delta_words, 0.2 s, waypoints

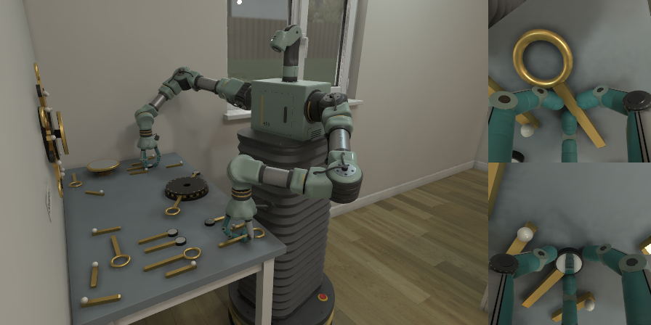R -473 549 1438, 0 100 0, 68 0 -74, 36, tips 0 -26 146, 23 13 146, -23 13 146. L -5 564 820, 0 100 0, 52 0 -85, 16, tips 0 17 133, 13 -8 133, -13 -8 133. Base. Camera 1404, 0 35 94, 100 -1 0

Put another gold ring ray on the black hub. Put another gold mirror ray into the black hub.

R left 1 tipaway 0 close 18t500504500i497499500m502498500 L down 1 tipaway 0 close 1t500502500i497503500m498500500 B500500500
